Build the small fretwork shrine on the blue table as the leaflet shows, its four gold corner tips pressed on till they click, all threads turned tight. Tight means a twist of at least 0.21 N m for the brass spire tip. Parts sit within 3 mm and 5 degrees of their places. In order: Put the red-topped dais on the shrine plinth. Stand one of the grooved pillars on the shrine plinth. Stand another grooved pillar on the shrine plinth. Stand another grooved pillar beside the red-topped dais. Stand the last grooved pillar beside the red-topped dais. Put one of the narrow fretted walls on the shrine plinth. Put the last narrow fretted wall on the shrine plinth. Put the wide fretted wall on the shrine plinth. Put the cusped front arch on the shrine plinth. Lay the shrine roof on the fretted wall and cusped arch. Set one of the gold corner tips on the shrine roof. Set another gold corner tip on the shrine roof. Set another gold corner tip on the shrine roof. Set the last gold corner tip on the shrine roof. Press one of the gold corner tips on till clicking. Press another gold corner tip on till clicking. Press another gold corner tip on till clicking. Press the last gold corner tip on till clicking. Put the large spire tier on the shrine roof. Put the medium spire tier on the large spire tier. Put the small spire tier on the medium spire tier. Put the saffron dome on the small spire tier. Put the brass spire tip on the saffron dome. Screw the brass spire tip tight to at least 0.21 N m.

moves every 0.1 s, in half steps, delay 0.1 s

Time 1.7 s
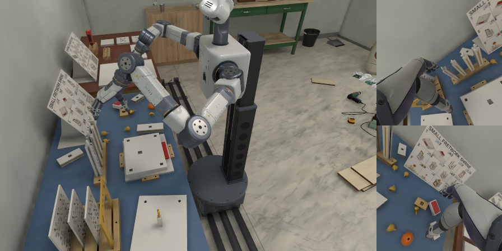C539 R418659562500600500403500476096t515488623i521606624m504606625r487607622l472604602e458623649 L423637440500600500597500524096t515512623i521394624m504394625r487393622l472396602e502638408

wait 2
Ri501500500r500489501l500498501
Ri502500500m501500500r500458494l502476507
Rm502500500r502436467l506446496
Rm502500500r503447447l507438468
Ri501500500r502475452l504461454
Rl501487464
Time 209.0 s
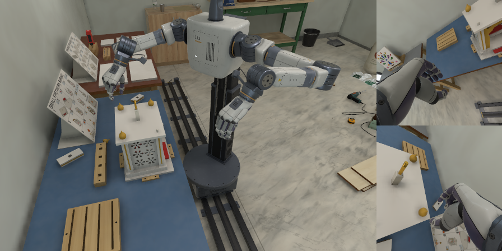C539 R415644484485599506457499410031t514515625i516578625m506544573r490540563l479539559e405627576 L533643416500600500587500550032t515477624i521430626m504430625r487430621l473427609e628611460

R466490514503462508500r500500502
R460506516501460509500
R454520515501460509500
R451534517501462509500
R449542518500462510500
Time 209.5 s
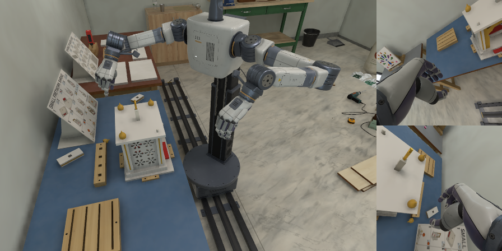C539 R406642487476597502490499400031t514515625i515578625m506544574r490540566l479539560e403625586 L533643416500600500587500550032t515477624i521430626m504430625r487430621l473427609e628611460

R449550518500462510500
R452554518498462511500
R458558517498462511500
R461562514497462509500
R467566513497460509500
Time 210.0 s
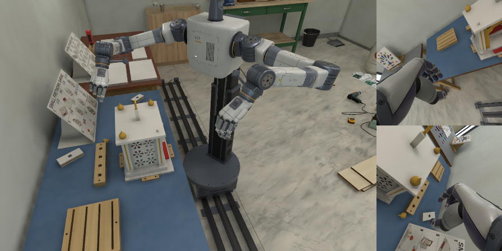C539 R394654491468594492523500403031t514515625i515578625m506544574r490540566l479539560e403630597 L533643416500600500587500550032t515477624i521430626m504430625r487430621l473427609e628611460

R474572511497460509500
R480574509497460509500
R486578507494462509500
R492582506494462509500
R496586505494462509500
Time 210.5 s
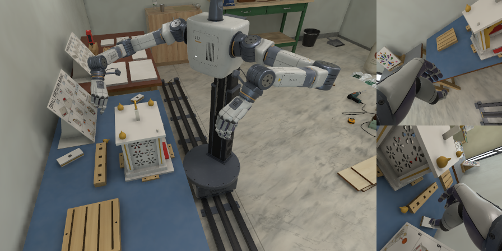C539 R387672493466591477555499416031t514515625i515578625m506544574r490540566l479539560e405636602 L533643416500600500587500550032t515477624i521430626m504430625r487430621l473427609e628611460

R497590502494460509500
R498590501493460507500e514534485
R498590501493460507500
R499588503492460506500
R499580503492466506500
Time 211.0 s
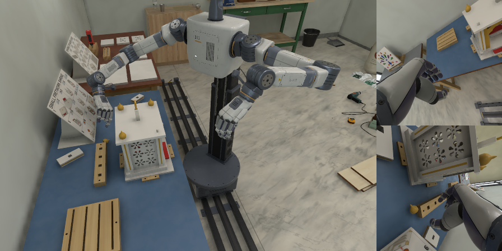C539 R387694493471587461579500439031t514515625i515578625m506544574r490540566l479539560e409645599 L533643416500600500587500550032t515477624i521430626m504430625r487430621l473427609e628611460

R499564503493472505500
R498540501497482502500
hold
hold
hold
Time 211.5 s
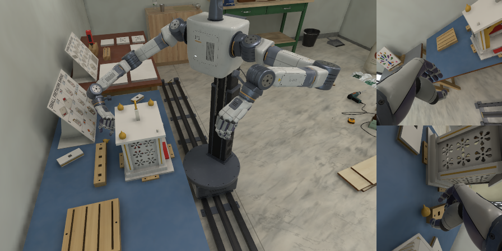C539 R387708493478585452590499457031t514515625i515578625m506544574r490540566l479539560e413652594 L533643416500600500587500550032t515477624i521430626m504430625r487430621l473427609e628611460

R500500500
R500504500t501501500
R498516497t501506499i500495500
R495530493501498502500t501503500i500497500
R494544487t500506499i500495499
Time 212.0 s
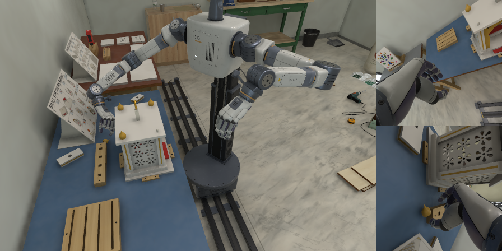C539 R386709493477585452590500457030t515516625i515577625m506544574r490540566l479539560e413652593 L533643416500600500587500550032t515477624i521430626m504430625r487430621l473427609e628611460

R490552482t500504500i500496500
R490546482t500511500i500489500
R491532484t500510500i500490500
R496516491t500503500i500497500
Rt501507498i501493498m500500498r500500498l500500498
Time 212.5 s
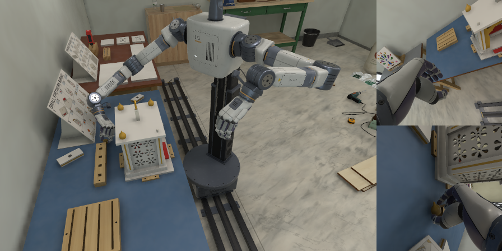C539 R384719490478585452591500458014t515527625i515567625m506544574r490540566l479539560e416655584 L533643416500600500587500550032t515477624i521430626m504430625r487430621l473427609e628611460

Rt502513496i502488496m500500497r500500497l501500497
Ri502486496
Rt501513497m500500497r500500497l501501497
Rt501512497m500500497r500500497
Rl500500498
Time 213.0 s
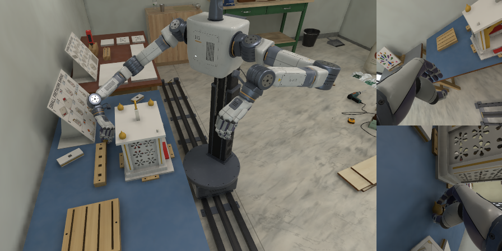C539 R384720489477585452591500458012t515528624i516567625m506544571r490540563l479539557e416656583 L533643416500600500587500550032t515477624i521430626m504430625r487430621l473427609e628611460

Rt501508498i500491498m500500497r500500497l500500498
Rt502504499i500495499m500500497l500500498
Rr500501498l500501498
Rm500501498
Rt501505499r500502499
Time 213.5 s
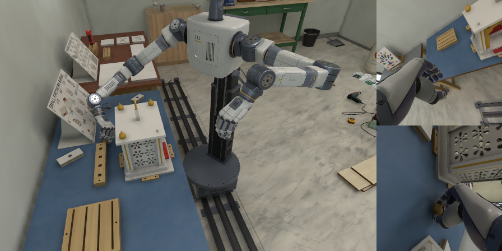C539 R384720489477585452591500458013t515527624i515567625m506544566r490540559l479540553e416656583 L533643416500600500587500550032t515477624i521430626m504430625r487430621l473427609e628611460

hold
R498498501
R498490501
R505488514498494501500
R515490533498486501500e489492537
R521496551500478500500
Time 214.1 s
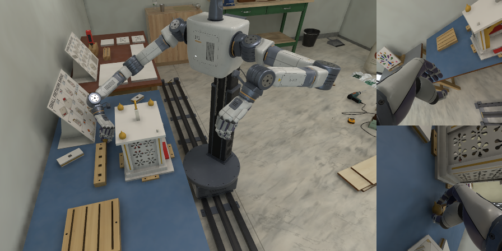C539 R385719490478585452591501459014t516527624i515567625m506545565r490542558l479541553e416655584 L533643416500600500587500550032t515477624i521430626m504430625r487430621l473427609e628611460

R522498557500474500500
R524500556500474500500t501507499i501493499
R525500558500474500500t500505499i500494499
R524500556502474499500
R524502556502474499500
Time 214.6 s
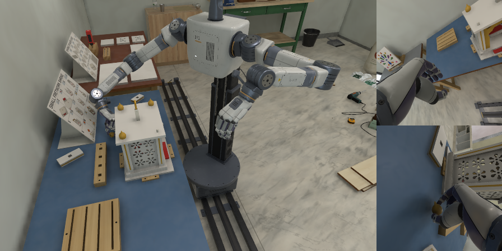C539 R391718504487584448598501478014t516527624i515567625m506545565r490542558l479541553e414654596 L533643416500600500587500550032t515477624i521430626m504430625r487430621l473427609e628611460

R524500556499474498500t500507498i501493498
R524500556499476498500t500505499i501494499m500500499r499501499l500501499
R523500555500476500500
R522504550502476499500m500499500
R516508537502482499500r500500501l500500501
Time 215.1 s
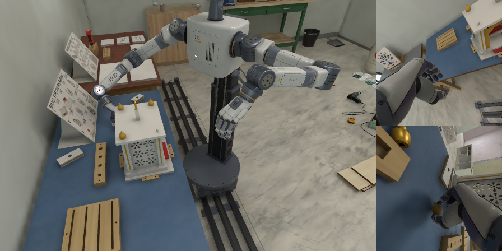C539 R397718518499584446600501500014t515527624i515567625m506545564r490543557l478542552e414653605 L533643416500600500587500550032t515477624i521430626m504430625r487430621l473427609e628611460

R508512519
R502510506
hold
R500502500
hold
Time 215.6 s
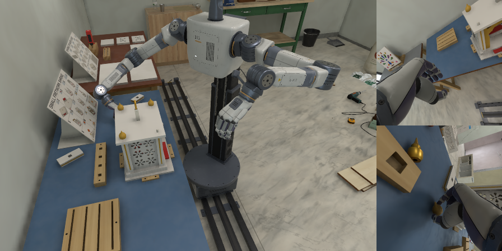C539 R399720523504585447600500508013t515527624i515567625m506544565r490543558l478542553e414653607 L533643416500600500587500550032t515477624i521430626m504430625r487430621l473427609e628611460

hold
hold
Rt501504499i500496499
Rt500501500i500499500
Rt500499500i500501500
Rt500497500i500503500
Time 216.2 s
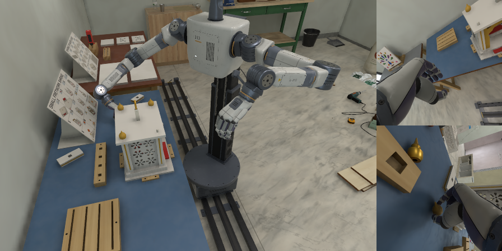C539 R400720523504585447600500508014t514527624i515567625m506544565r490543558l478542553e414653607 L533643416500600500587500550032t515477624i521430626m504430625r487430621l473427609e628611460

Rt500495500i500505500
Rt500492500i500509500m500499504r500498503l500500502
Ri500506500m500500506r500498504l501497503
Rt501496500m500499507r500499502l501498504
Rm500500506r500500502l500500503
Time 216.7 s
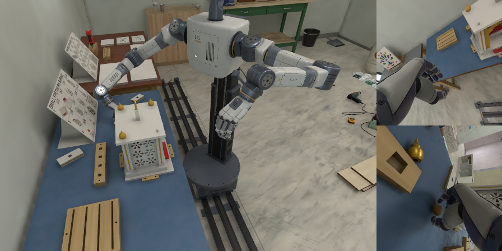C539 R399720523504585447600500508025t514519624i515575626m506543568r490541560l478541555e414653607 L533643416500600500587500550032t515477624i521430626m504430625r487430621l473427609e628611460

Rr500500502l500500503
hold
Rr500500502
R500498500r500500502l501500501
R499488506r500500502l501500501
R498474511e491480518
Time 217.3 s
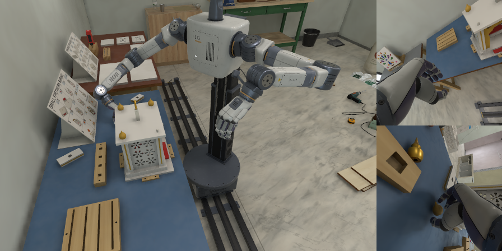C539 R400720523504585447600500508027t515518624i515576625m506543574r490541564l478539559e414653607 L533643416500600500587500550032t515477624i521430626m504430625r487430621l473427609e628611460

R498458518r500500501
R499448520
R499452520
R500464514
R500480507
